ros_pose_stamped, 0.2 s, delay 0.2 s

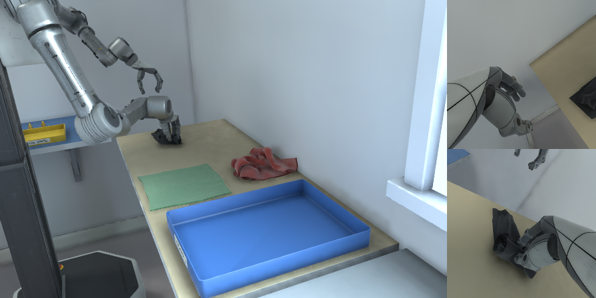R 483 20 30, 10 18 -98, 46 86 20, 6, tips 18 47 134, 25 68 135, 7 69 135, -12 63 131. L 476 306 178, 0 0 -100, -100 2 0, 50, tips 13 -17 134, 25 -84 135, 6 -84 136, -11 -84 131. Base. Camera 153 -1498 571, 32 87 -37, 93 -37 -6
right_pose: {position: {x: 0.4826, y: 0.0198, z: 0.0300}, orientation: {x: 0.241, y: 0.965, z: 0.098, w: 0.027}}
right_gripper: {position: 0.0056}
right_thumb: {thumb_x: 0.0180, thumb_y: 0.0470, thumb_z: 0.1339}
right_index: {index_x: 0.0253, index_y: 0.0681, index_z: 0.1354}
right_middle: {middle_x: 0.0065, middle_y: 0.0695, middle_z: 0.1348}
right_ring: {ring_x: -0.0119, ring_y: 0.0628, ring_z: 0.1312}
left_pose: {position: {x: 0.4764, y: 0.3057, z: 0.1784}, orientation: {x: 0.701, y: -0.713, z: -0.001, w: 0.001}}
left_gripper: {position: 0.0501}
left_thumb: {thumb_x: 0.0131, thumb_y: -0.0175, thumb_z: 0.1344}
left_index: {index_x: 0.0247, index_y: -0.0839, index_z: 0.1355}
left_middle: {middle_x: 0.0064, middle_y: -0.0837, middle_z: 0.1355}
left_ring: {ring_x: -0.0114, ring_y: -0.0841, ring_z: 0.1312}
base: {forward: 0.0000, left: 0.0000, turn_left: 0.000}

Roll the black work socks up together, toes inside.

right_pose: {position: {x: 0.4827, y: 0.0454, z: 0.0537}, orientation: {x: 0.171, y: 0.985, z: -0.017, w: -0.001}}
right_gripper: {position: 0.0005}
right_thumb: {thumb_x: 0.0206, thumb_y: 0.0731, thumb_z: 0.1213}
right_index: {index_x: 0.0229, index_y: 0.0508, index_z: 0.1295}
right_middle: {middle_x: 0.0066, middle_y: 0.0608, middle_z: 0.1318}
right_ring: {ring_x: -0.0118, ring_y: 0.0626, ring_z: 0.1311}
left_pose: {position: {x: 0.4765, y: 0.3058, z: 0.1783}, orientation: {x: 0.701, y: -0.713, z: -0.001, w: 0.001}}
left_gripper: {position: 0.0500}
left_thumb: {thumb_x: 0.0131, thumb_y: -0.0168, thumb_z: 0.1343}
left_index: {index_x: 0.0246, index_y: -0.0849, index_z: 0.1352}
left_middle: {middle_x: 0.0064, middle_y: -0.0836, middle_z: 0.1355}
left_ring: {ring_x: -0.0113, ring_y: -0.0835, ring_z: 0.1316}
base: {forward: 0.0001, left: 0.0001, turn_left: 0.000}
